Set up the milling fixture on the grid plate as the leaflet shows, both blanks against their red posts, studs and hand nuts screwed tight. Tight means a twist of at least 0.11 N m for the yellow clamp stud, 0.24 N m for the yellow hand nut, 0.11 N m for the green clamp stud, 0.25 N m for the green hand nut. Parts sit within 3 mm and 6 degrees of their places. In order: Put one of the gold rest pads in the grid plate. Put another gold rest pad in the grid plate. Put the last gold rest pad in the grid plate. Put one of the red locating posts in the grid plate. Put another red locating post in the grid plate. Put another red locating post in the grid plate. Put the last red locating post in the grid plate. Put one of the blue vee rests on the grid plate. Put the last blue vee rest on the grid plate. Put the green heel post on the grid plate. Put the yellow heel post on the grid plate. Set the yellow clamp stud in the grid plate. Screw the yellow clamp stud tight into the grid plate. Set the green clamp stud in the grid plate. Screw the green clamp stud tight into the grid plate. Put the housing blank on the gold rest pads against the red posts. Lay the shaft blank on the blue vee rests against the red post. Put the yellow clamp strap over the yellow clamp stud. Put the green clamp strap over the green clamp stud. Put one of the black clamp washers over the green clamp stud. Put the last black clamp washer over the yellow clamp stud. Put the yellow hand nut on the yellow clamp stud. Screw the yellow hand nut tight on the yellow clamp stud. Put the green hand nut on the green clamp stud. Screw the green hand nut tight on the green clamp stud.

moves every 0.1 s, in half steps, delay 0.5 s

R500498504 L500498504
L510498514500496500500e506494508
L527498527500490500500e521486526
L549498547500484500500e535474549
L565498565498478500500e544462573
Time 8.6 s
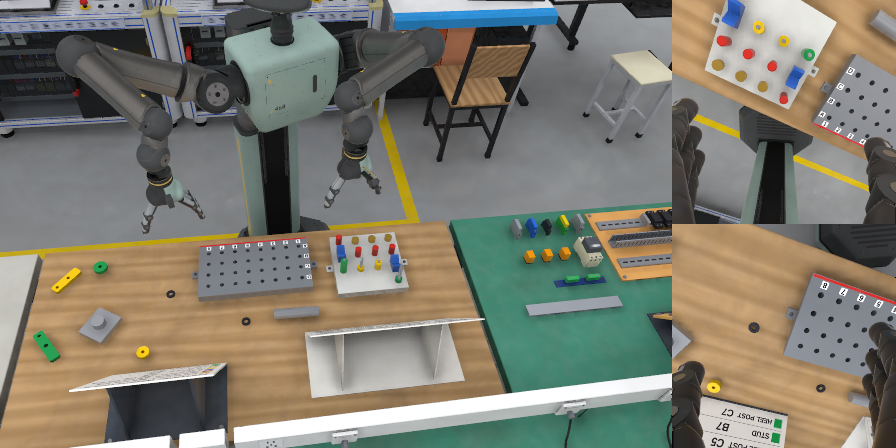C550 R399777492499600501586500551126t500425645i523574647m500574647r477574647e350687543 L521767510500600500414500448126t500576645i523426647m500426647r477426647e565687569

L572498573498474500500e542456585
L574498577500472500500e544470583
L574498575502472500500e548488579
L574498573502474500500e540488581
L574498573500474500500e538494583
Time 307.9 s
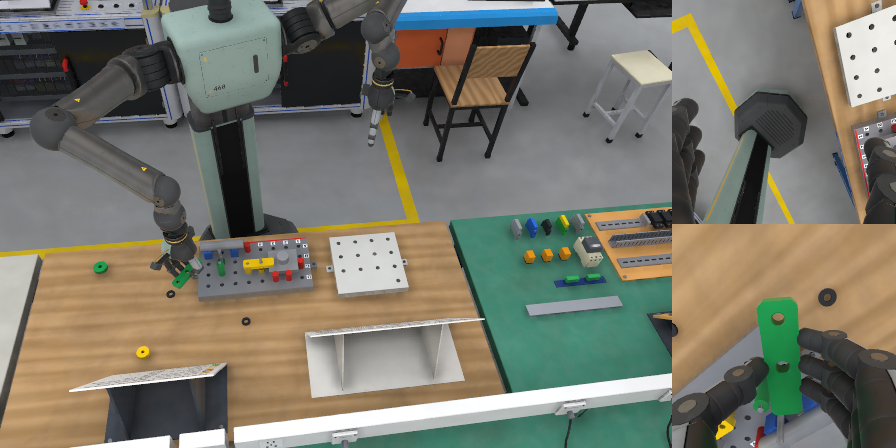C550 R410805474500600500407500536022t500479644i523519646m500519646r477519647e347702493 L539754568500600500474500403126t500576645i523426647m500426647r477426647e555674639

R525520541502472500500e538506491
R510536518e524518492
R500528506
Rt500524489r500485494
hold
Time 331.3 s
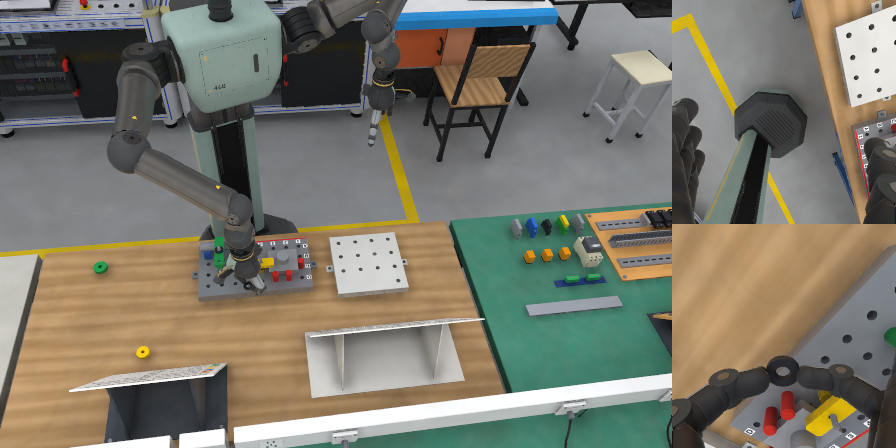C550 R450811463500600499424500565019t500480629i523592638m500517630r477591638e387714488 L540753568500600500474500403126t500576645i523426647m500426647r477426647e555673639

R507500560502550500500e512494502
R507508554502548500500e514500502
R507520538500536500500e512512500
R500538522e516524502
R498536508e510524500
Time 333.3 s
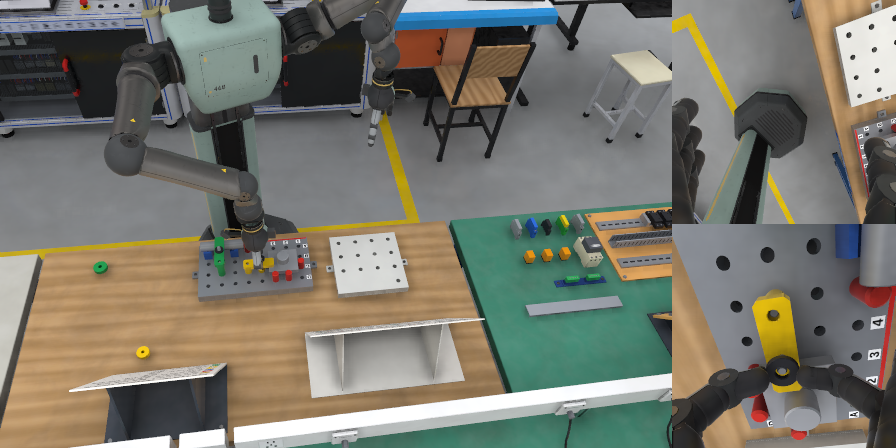C550 R455820490506600500493501600019t500480629i523592638m500517630r477591638e385716488 L540754568500600500474500403126t500576645i523426647m500426647r477426647e555674639

hold
hold
hold
hold
hold
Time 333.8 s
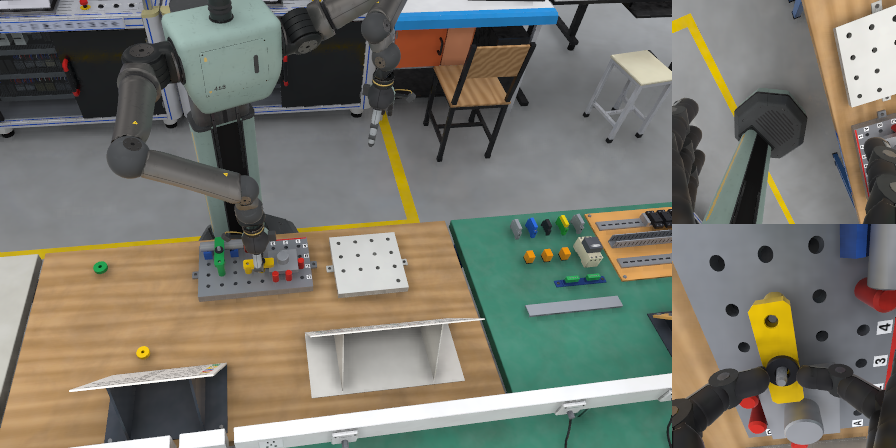C550 R455823490506600500493501600019t500480629i523592638m500517630r477591638e386718488 L540754568500600500474500403126t500576645i523426647m500426647r477426647e555674639

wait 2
Rt500502499m500496498
Rt500501500m500499500
Rt500499500m500501500
hold
Rt500498500m500502500
Rt500498500m500502500
Rt500496500i500503498m500504500r500503498
Rt500495500i500506495m500506500r500506495
Ri500508493r500505496
Ri500507494r500504497
Ri500508494r500504496
Rt500499500i500506495m500501500
Rr500504497
Ri500503497
R498496500r500505496
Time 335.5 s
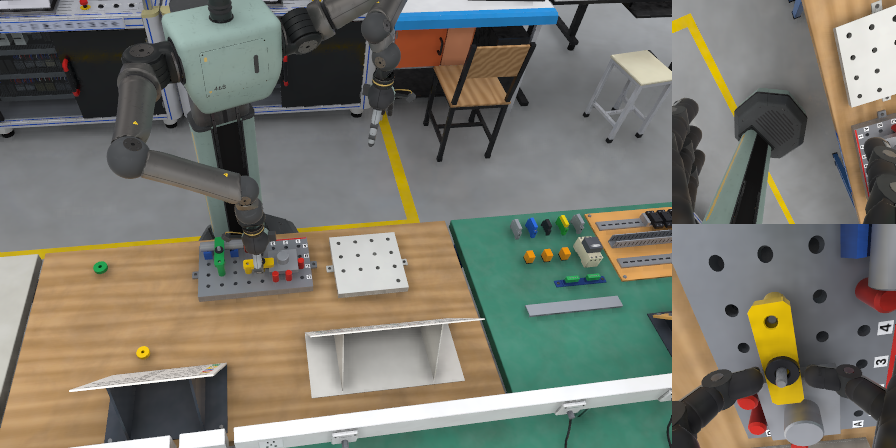C550 R455823490506600500493501600030t500475629i523594636m500523630r477594637e386718488 L540754568500600500474500403126t500576645i523426647m500426647r477426647e555674639

Rr500504497
R498492502r500504496
R496476502r500504496
R496462500500504500500t500498500m500502500r500503497
R498466500500514502500
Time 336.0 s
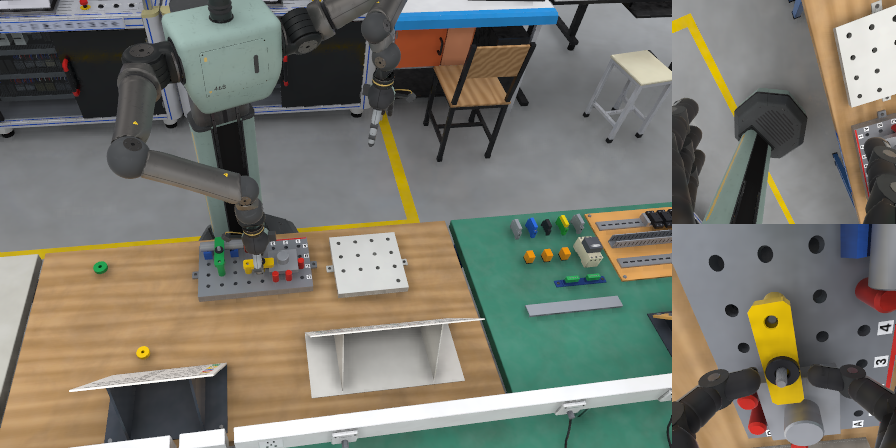C550 R455823490506600500493501600033t500474629i523601631m500525631r477596635e386718488 L540754568500600500474500403126t500576645i523426647m500426647r477426647e555674639

R498480502502528502500
R500490502502546504500t500496500m500504500
R500498502502558506500t500499500m500501500
R498500502504564508500t500496500m500504500
R498498500504560506500t500494503m500506503
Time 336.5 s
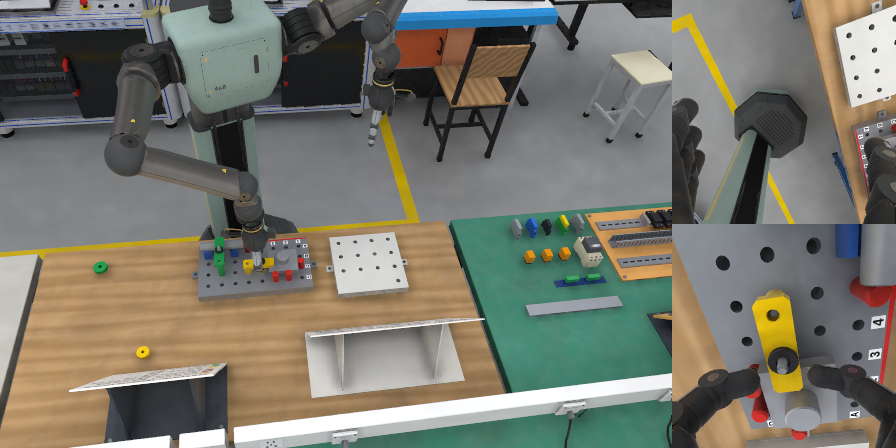C550 R455818490506600499494501600034t500473629i523602629m500525631r477602630e384715487 L540754568500600500474500403126t500576645i523426647m500426647r477426647e555674639

R496498500502534504500
R496500502500512502500
Re508496500
hold
hold
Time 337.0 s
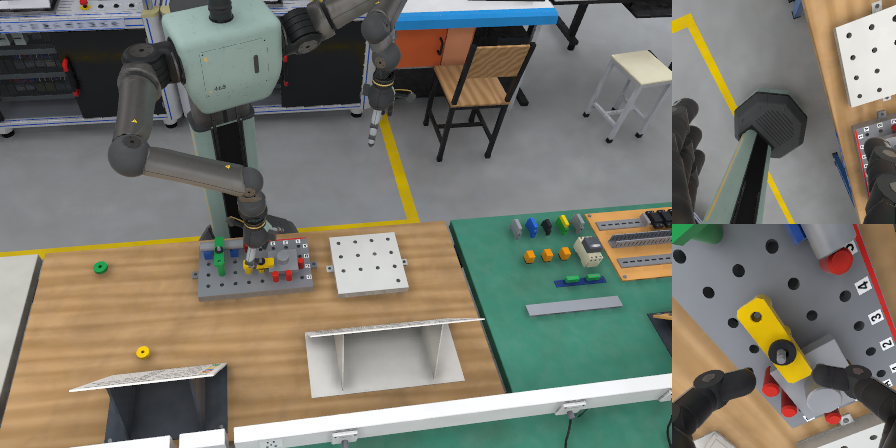C550 R455815490501600500538500592040t500470629i523602629m500528631r477602629e387717488 L540754568500600500474500403126t500576645i523426647m500426647r477426647e555674639

Rt500499500
Rt500494505m500506505
Rt500482512m500519512
Rt500470513m500529513
Rt500470509m500531507
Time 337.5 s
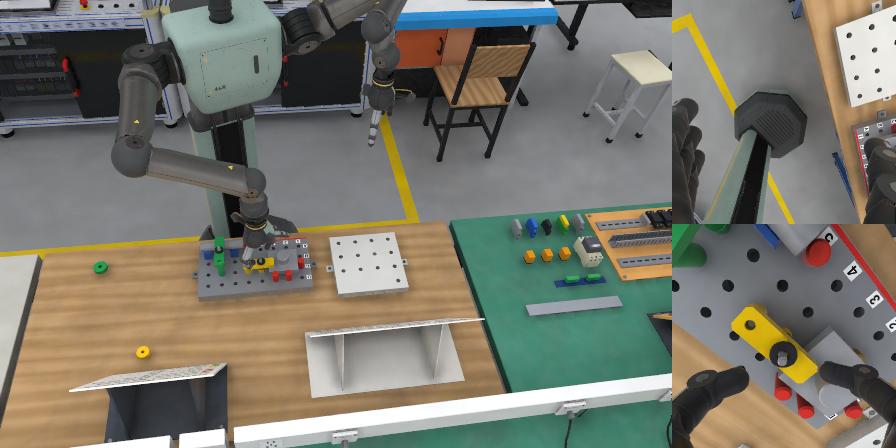C550 R455816490499600500552500585051t500465632i523602629m500534634r477602629e388717488 L540754568500600500474500403126t500576645i523426647m500426647r477426647e555674639

Rt500480503
Rt500488499m500510499
Rt500494499
Rt500496499
R494496498t500500499m500499500
R480484482500502500500t500504501i500498502m500493502r500499501e488472498
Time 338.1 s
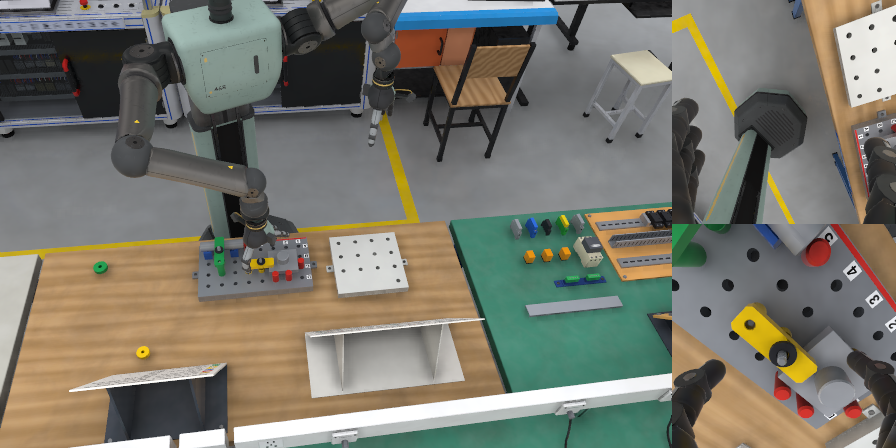C550 R455815490499600500552500585109t500437646i523602629m500564647r477602629e388717488 L540754568500600500474500403126t500576645i523426647m500426647r477426647e555674639

R461474465500506500500t500501500i500501500m500498500r500501500e468460495
R443478447500510498500t500503500m500496500e446474495
R427488433500512498500t500503499m500497499
R422492428500512500500t500503499m500496499
R420490426500512500500t500505499m500495499
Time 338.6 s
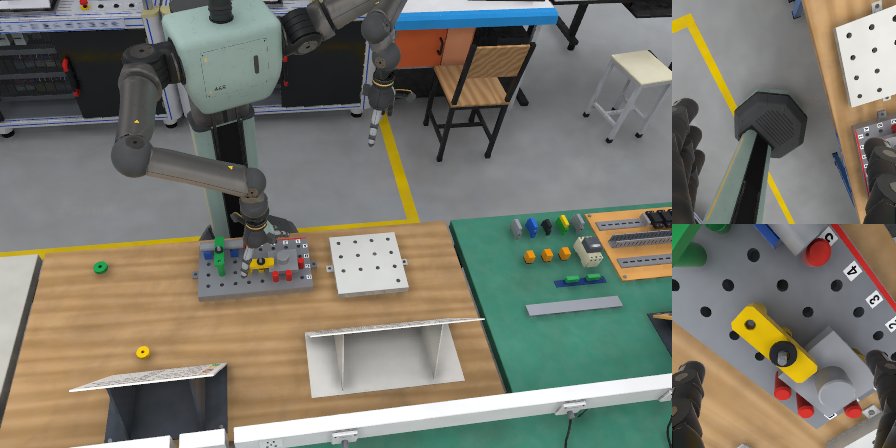C550 R455815490499600500552500585126t500426645i523602629m500573646r477602629e388717488 L540754568500600500474500403126t500576645i523426647m500426647r477426647e555674639

R423492430500512500500t500507500i500501499m500495500
R423492430500514502500t500509500m500495500
R425492430500514502500t500510500m500494500e464490505
R425494430500512500500t500508500m500493500
R424498428498512500500t500507500
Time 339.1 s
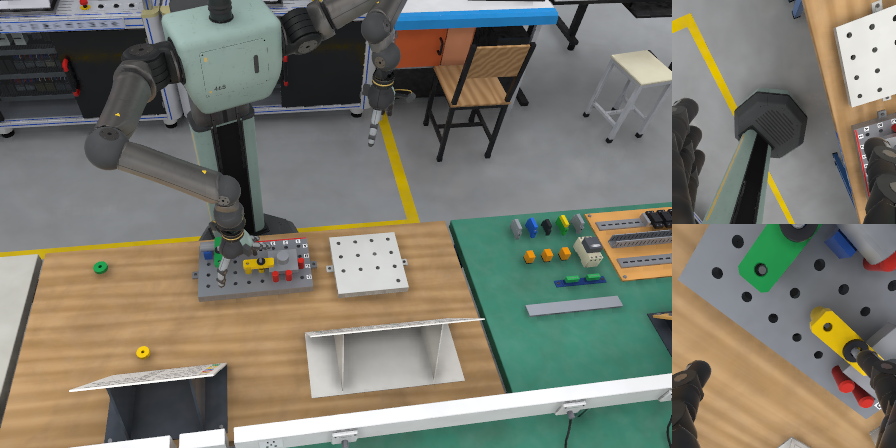C550 R439811475500600500560500580118t500430645i523602630m500566647r477602630e373711487 L540754568500600500474500403126t500576645i523426647m500426647r477426647e555674639

R422502428498514500500t500506499m500494500
R425504432500514500500t500506499m500494500
R425504430500512500500t500507500m500493500
R425506430498512500500t500507500m500492500
R425506430498512502500t500507500m500493500
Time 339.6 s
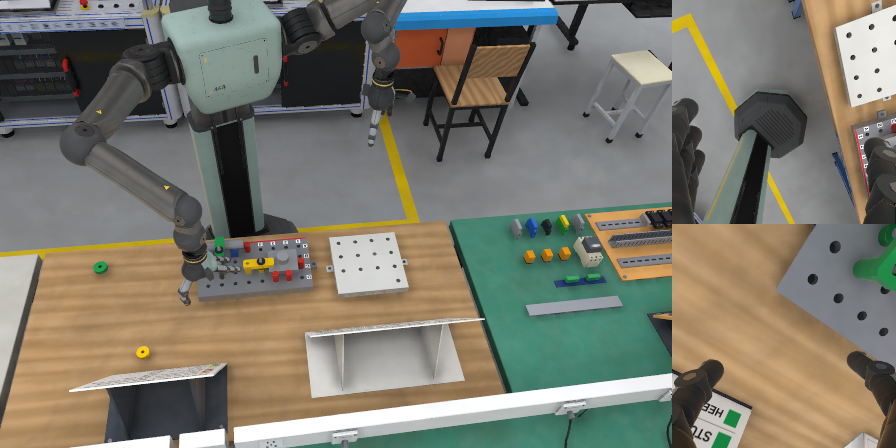C550 R419809455500600501569499573098t500442645i523601631m500557646r477601630e360709489 L540754568500600500474500403126t500576645i523426647m500426647r477426647e555674639

R425506432500514502500t500507500m500492500
R431508435500512500500t500507500m500494500
R441522445498510500500t500507500m500495500
R457536461498508500500t500507500m500495500
R478544480t500504500m500495500
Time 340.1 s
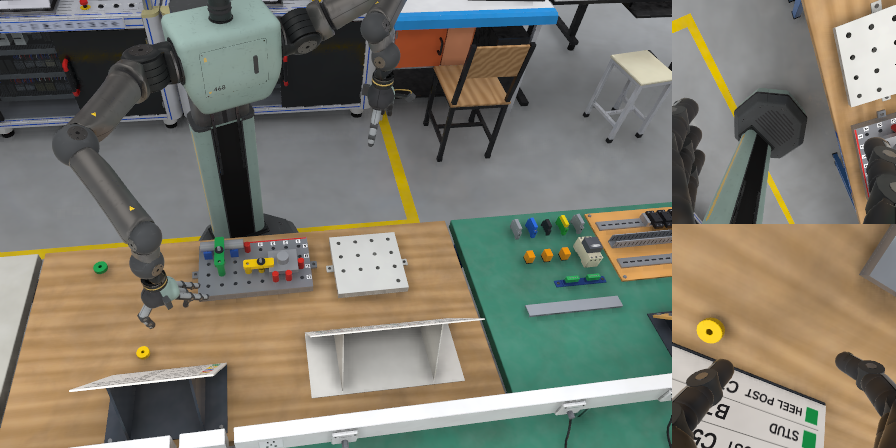C550 R398811435501600501577498564080t500451645i523601631m500548646r477601630e356712489 L539754568500600500474500403126t500576645i523426647m500426647r477426647e555674639

R494544496t500504500m500495500
R500524504i500501499m500495500r500501499
R498506504t500506499i500498502m500492499r500498502
Rt500501500i500502498m500499500r500501499
Rt500501500r500502498
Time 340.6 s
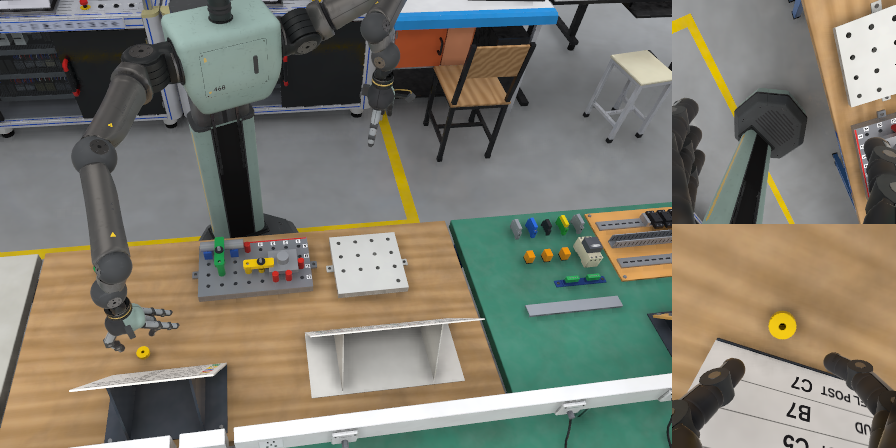C550 R382816419502600502584498555062t500460645i523601631m500539646r477601630e367720488 L539754568500600500474500403126t500576645i523426647m500426647r477426647e555674639

hold
Ri500503497r500503497
R500496506
hold
hold
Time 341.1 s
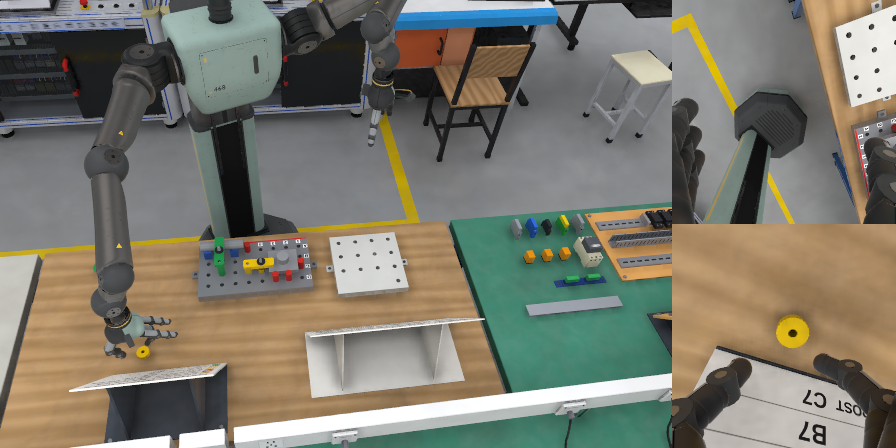C550 R381822418501600501584498555049t500465645i523600631m500532646r477600631e371725488 L539754568500600500474500403126t500576645i523426647m500426647r477426647e555674639

hold
R500502506
R502518512498494502500
R502534516498488502500e494508502
R500540516500488500500
R502540514500490500500t500501500i500502498m500499500r500502498
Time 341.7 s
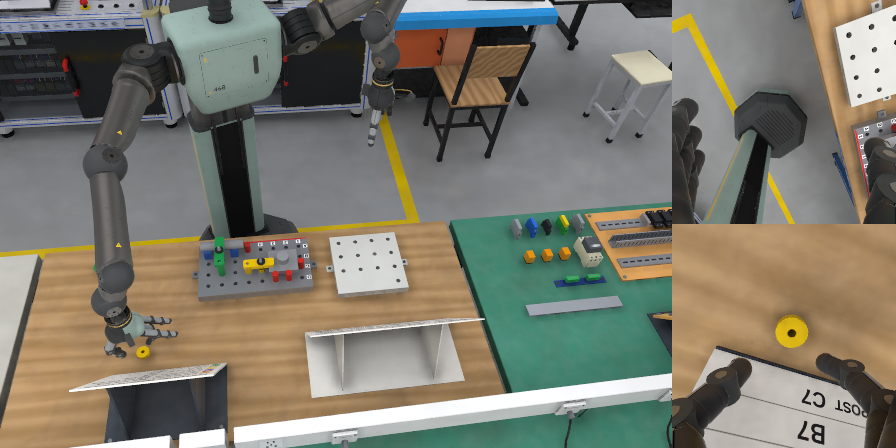C550 R381822418501600501584498555051t500465645i523600631m500533646r477600631e370725488 L539754568500600500474500403126t500576645i523426647m500426647r477426647e555674639

R502534510t500505500m500495500
R500526508t500508500m500492500
R500512504t500511500m500489500r500503497
Rt500512500m500489500
Rt500502500m500498500r500503497
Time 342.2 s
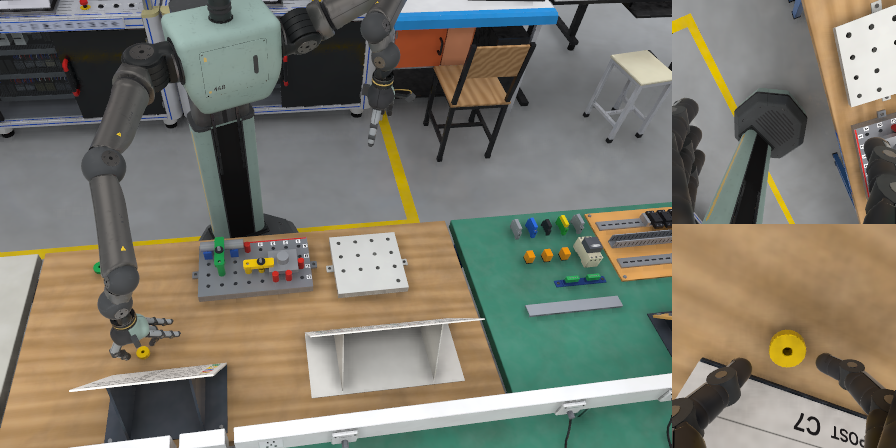C550 R381830420500600501579499561051t500465645i523600631m500533646r477600631e368726488 L539754568500600500474500403126t500576645i523426647m500426647r477426647e555674639

Rt500506498i500501499m500490497r500502499
Rt500512495i500498501m500480492r500499501
Rt500517494i500495504m500475490r500495504
R500496504i500494504r500494505
R498482504t500516495i500496503m500475491r500493505
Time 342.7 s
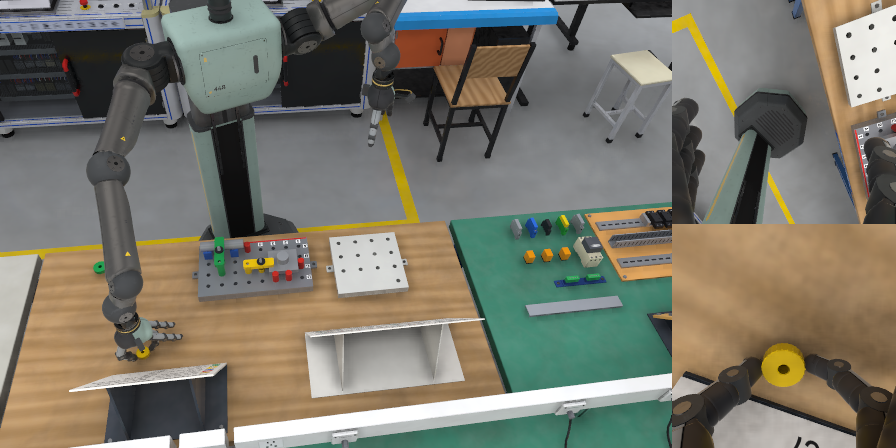C550 R382835421500600501579500562031t500475645i523600632m500524647r477599632e370730488 L539754568500600500474500403126t500576645i523426647m500426647r477426647e555674639

R500466504i500498501r500494504
R508450512498498500500r500495503
R520440524500496500500i500501500m500476490r500494504
R541448545500494500500r500493504
R561464563500492500500
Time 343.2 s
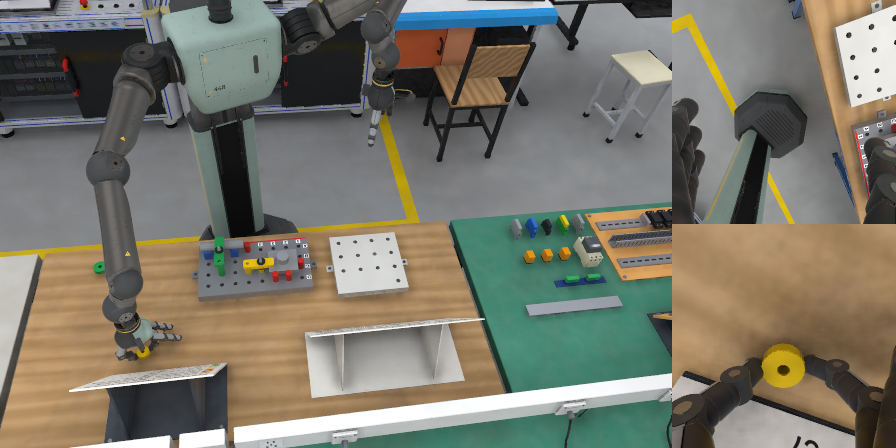C550 R382834421500600501579500562028t500476644i523591639m500521646r477595636e370730488 L539754568500600500474500403126t500576645i523426647m500426647r477426647e555674639

R571470569500490500500i500499500
R571470569502490500500i500497502r500497501e498474502
R571470571502490500500i500496502r500497501
R571470569500490500500i500496502r500497501
R569472569500492500500i500498501r500496502
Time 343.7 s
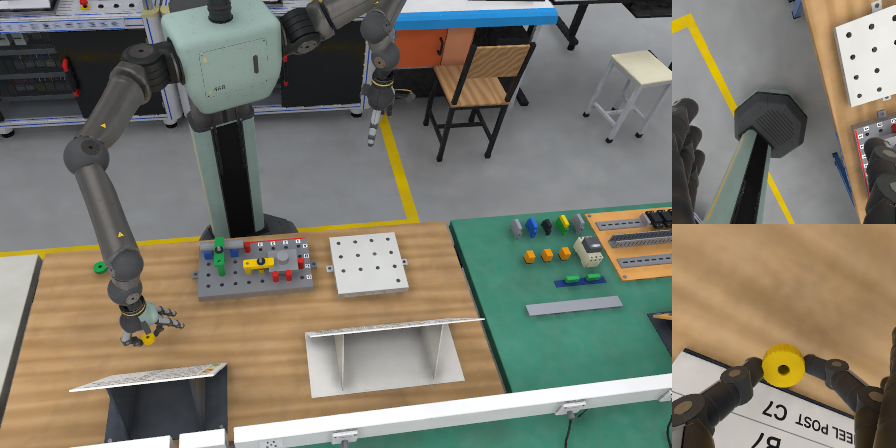C550 R389822428500600500576500565028t500476644i523588641m500521646r477585642e360720488 L539754568500600500474500403126t500576645i523426647m500426647r477426647e555674639

R571474571502490500500i500497501
R571476569502490500500
R573478571500490500500e536488493
R573480571500490498500i500496502e544490495
R571484571502490500500e550492495
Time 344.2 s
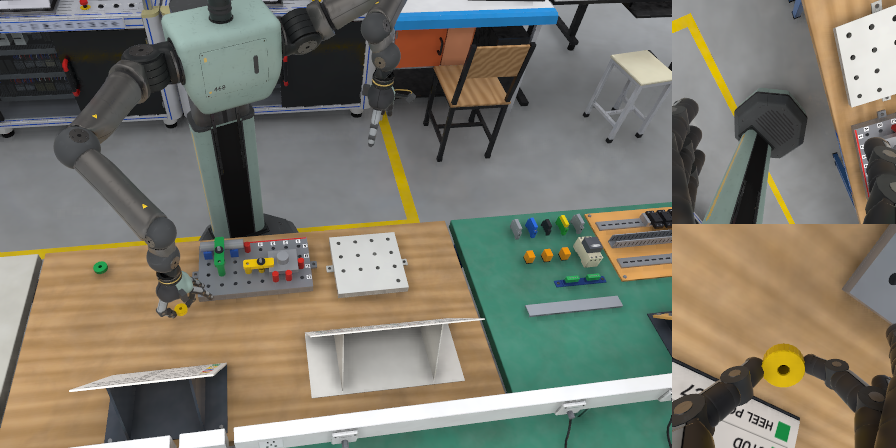C550 R408814446499600499570501572028t500476644i523584643m500521646r477580644e357713489 L540754568500600500474500403126t500576645i523426647m500426647r477426647e555674639

R574484573502490500500e554494495
R575482570500490498500e564476499
R571486571500490500500e566476501
R571486571502490500500e566488503
R567494567502490500500e568498505
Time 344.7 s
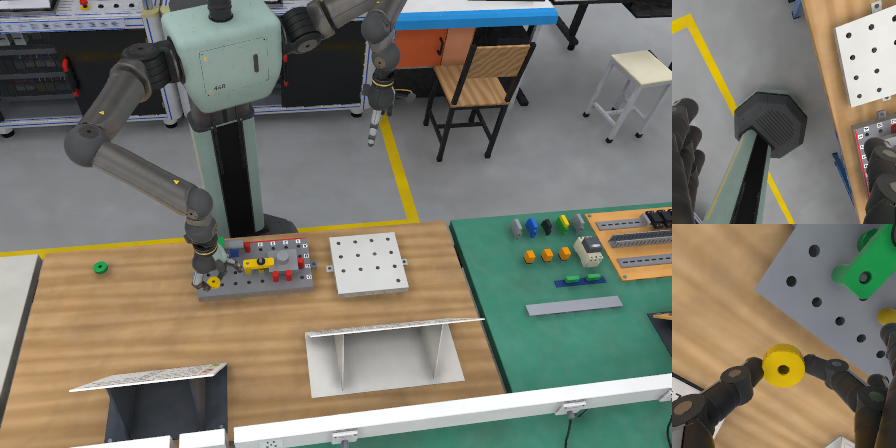C550 R428809465499600499563501578028t500476644i523580644m500521646r477577646e364710488 L540754568500600500474500403126t500576645i523426647m500426647r477426647e555673639

R557506559500492500500
R537522539500494498500
R512536516
R500526502
R496508500
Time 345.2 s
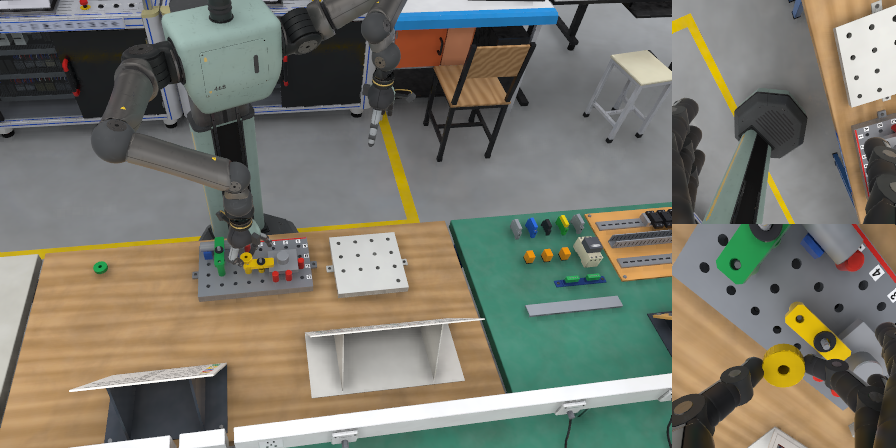C550 R448805483499600500555501584028t500476644i523578645m500521646r477577646e380706488 L540754568500600500474500403126t500576645i523426647m500426647r477426647e555674639

hold
hold
hold
hold
R496498498
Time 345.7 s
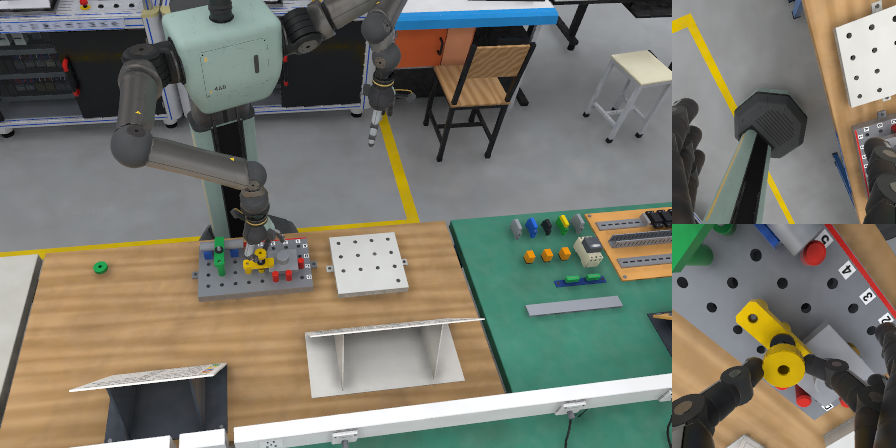C550 R455812490499600499552501585027t500476644i523578645m500521646r477577646e390710488 L540754568500600500474500403126t500576645i523426647m500426647r477426647e555674639

hold
R496498498
hold
hold
hold
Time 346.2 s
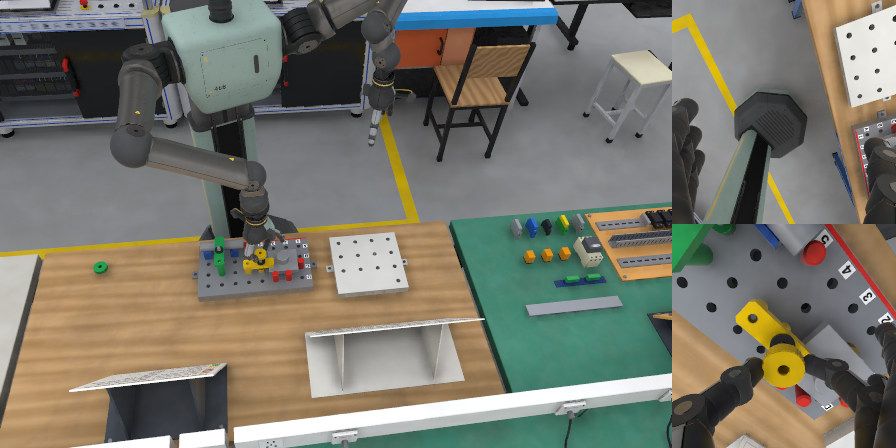C550 R455812490499600499552501585027t500476644i523578645m500521646r477577646e390710488 L540754568500600500474500403126t500576645i523426647m500426647r477426647e555674639

R498502502
R498506502
R496508502
R496510502
R498510502
R498510502
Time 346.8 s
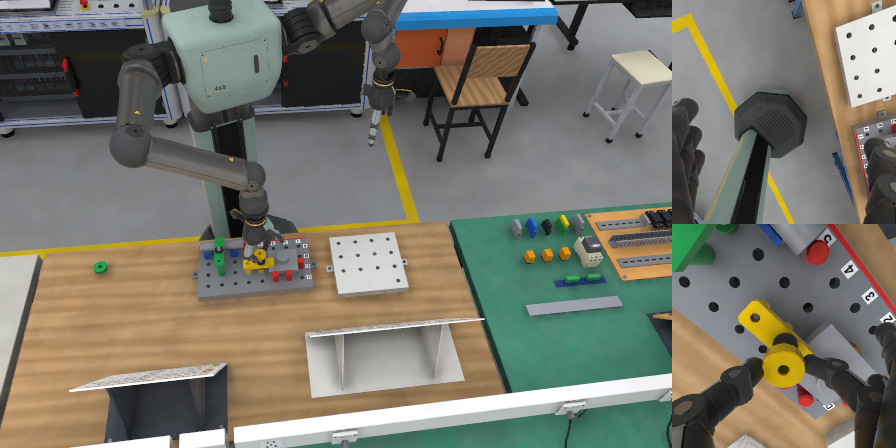C550 R455812489499600499552501585027t500476644i523578645m500521646r477577646e389710488 L540754568500600500474500403126t500576645i523426647m500426647r477426647e555674639

R498510502
R498510500
R498508502
R496498502
hold
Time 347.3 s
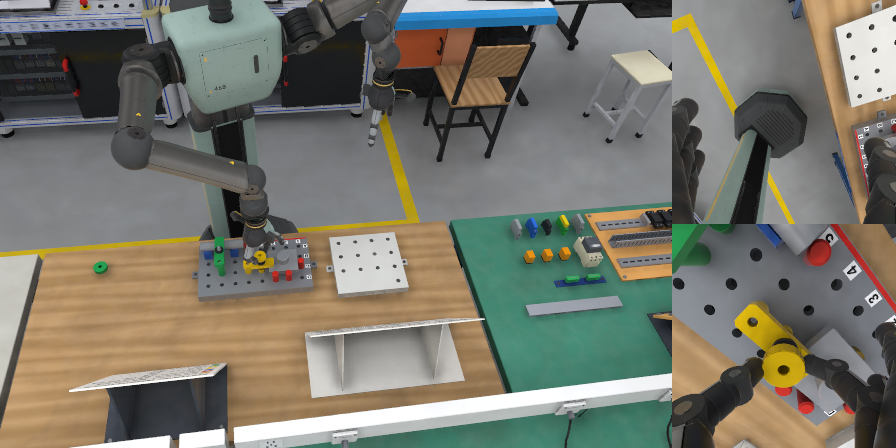C550 R455814489499600500552501585027t500476644i523578645m500521646r477577646e390711488 L540754568500600500474500403126t500576645i523426647m500426647r477426647e555674639

hold
hold
hold
hold
R498498500500546500500t500519493m500472488r500501499
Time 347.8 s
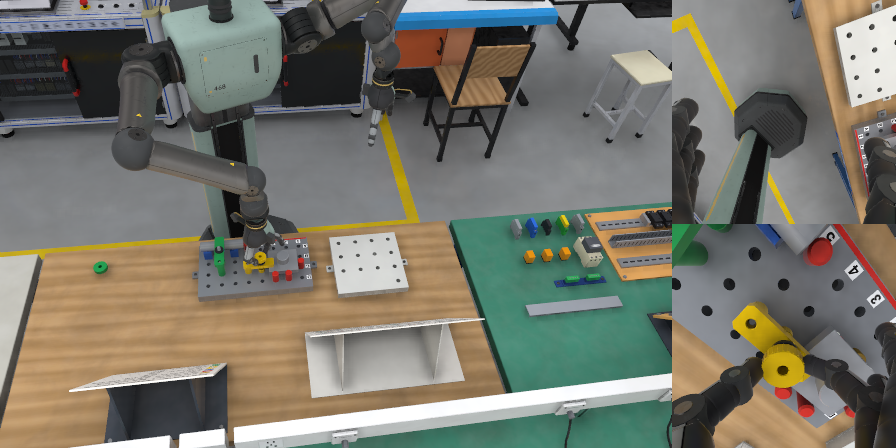C550 R455815490499600499552501585027t500476644i523578645m500521646r477577646e390712488 L540754568500600500474500403126t500576645i523426647m500426647r477426647e555674639

R498498500500590500500t500524490m500465483
R496500500500604500500t500525490m500464482
R496500502500608500500t500526489m500464481e500516498
R496498502500608500500e504496500
R496498502500606500500
R496498502500606500500e504496500
R496498502500610500500t500519493m500471487e504498500
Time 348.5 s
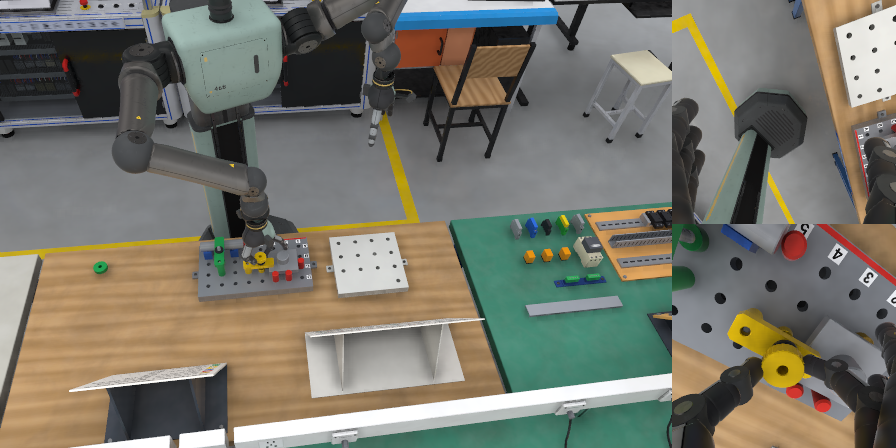C550 R455815489499600500577501564027t500476644i523578645m500521646r477578645e389715488 L540754568500600500474500403126t500576645i523426647m500426647r477426647e555674639

R498500502500608500500t500507498m500489497
R496498502500598500500t500499500m500500501e496520500
R496498502500560500500m500499500
R498500502500522500500t500499500m500499499
Rt500499500m500499499
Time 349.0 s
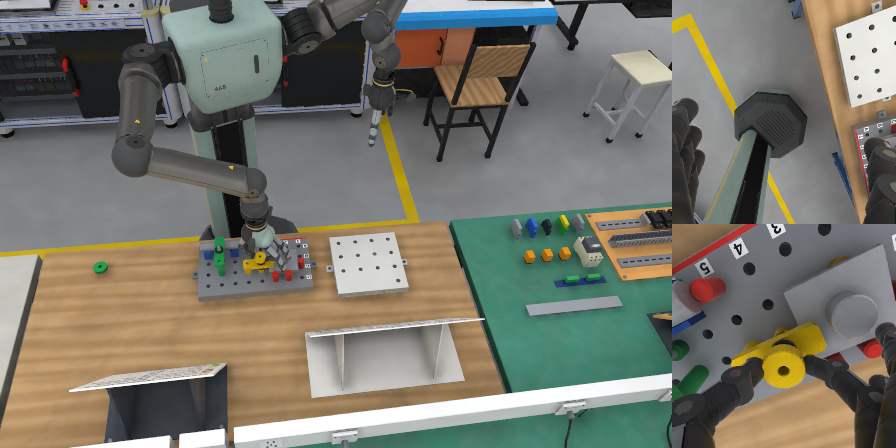C550 R455815489499600500595501469027t500477644i523578645m500521646r477578645e389716488 L540754568500600500474500403126t500576645i523426647m500426647r477426647e555674639

Rt500497500m500501499
Rt500494500i500508496m500504500r500508496
Ri500514492m500505500r500513493
Rt500497500i500517489r500514492
R498498500500492500500i500513491r500513492
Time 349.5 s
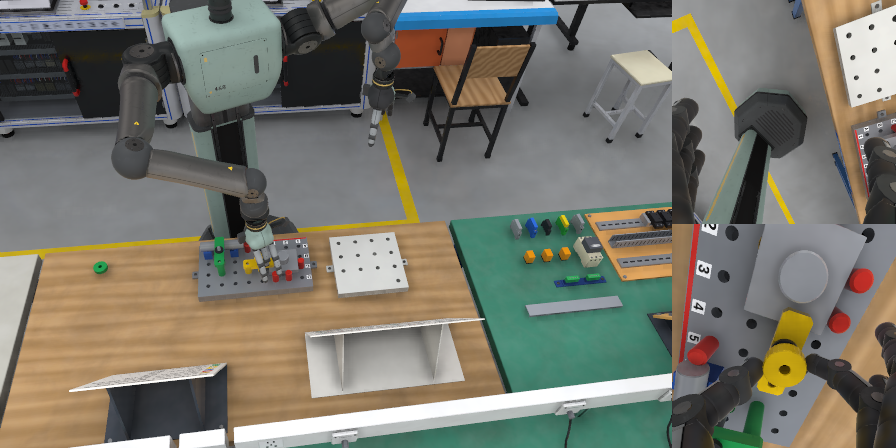C550 R455815489499600500553501415031t500475644i523578645m500524647r477578645e388719488 L540754568500600500474500403126t500576645i523426647m500426647r477426647e555674639

R498498500500454500500i500511492r500510493
R498498502500412500500r500509493e510482500
R498498502500394498500i500505496
R498498500500390498500i500503497e508472502
R496500500500390500500
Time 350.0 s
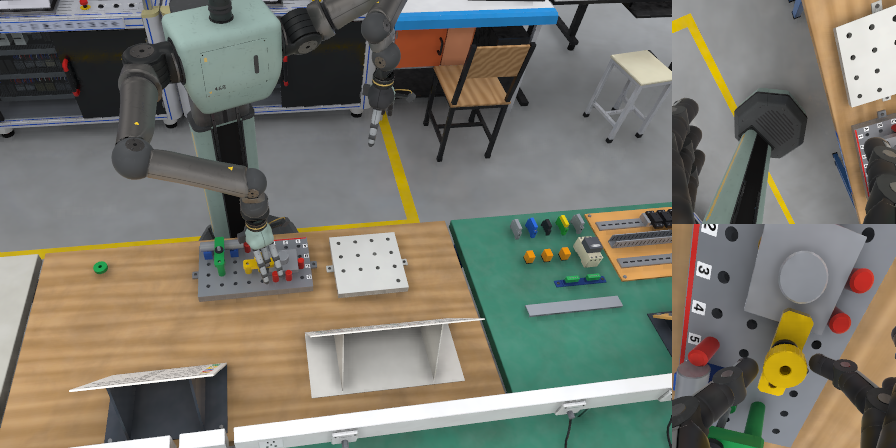C550 R455816490499600500554501416042t500470645i523592637m500529646r477591638e388719488 L540754568500600500474500403126t500576645i523426647m500426647r477426647e555674639

R498498500500390500500r500501499
R498498502500392500500
R498498502500392500500i500501500e514476504
R498498502500392500500
R498498500500392500500
